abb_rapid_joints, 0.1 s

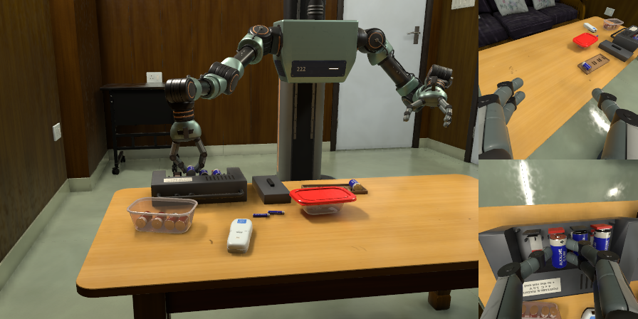R joints 54 33 34 23 -95 -117, 581 -544 79, -1 9 -100, 0 100 9, 18, tips 0 -17 145, 12 18 146, -12 18 146. L joints 2 42 121 64 -60 71, 541 237 203, 63 -53 -56, -64 -77 0, 106, tips 0 62 145, 12 -61 147, -12 -61 147. Torso joints 361. Base. Camera 1843 -576 420, -96 14 -24, 14 99 0
T_ROB_R: MoveAbsJ [54.0,33.1,33.8,23.1,-95.3,-117.0], vmax, fine, tool0;
T_ROB_R: g_MoveTo 18.1;
T_ROB_R: Set_thumb [0.0,-16.8,144.6];
T_ROB_R: Set_index [11.5,18.5,146.2];
T_ROB_R: Set_middle [-11.5,18.5,146.2];
T_ROB_L: MoveAbsJ [1.7,42.0,120.7,64.1,-60.4,70.8], vmax, fine, tool0;
T_ROB_L: g_MoveTo 106.0;
T_ROB_L: Set_thumb [0.0,62.0,145.2];
T_ROB_L: Set_index [11.5,-61.5,146.8];
T_ROB_L: Set_middle [-11.5,-60.8,146.9];
Set_torso [361.4];
Set_base [0.0,0.0,0.0];

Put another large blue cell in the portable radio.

T_ROB_R: MoveAbsJ [54.1,32.9,32.6,22.9,-94.2,-117.3], vmax, fine, tool0;
T_ROB_R: g_MoveTo 3.3;
T_ROB_R: Set_thumb [0.0,6.3,133.5];
T_ROB_R: Set_index [11.5,-1.5,138.0];
T_ROB_R: Set_middle [-11.5,-1.5,138.0];
T_ROB_L: g_MoveTo 106.3;
T_ROB_L: Set_thumb [0.0,61.9,145.3];
T_ROB_L: Set_index [11.5,-60.7,146.1];
T_ROB_L: Set_middle [-11.5,-60.8,147.0];
Set_base [0.1,-0.1,0.0];
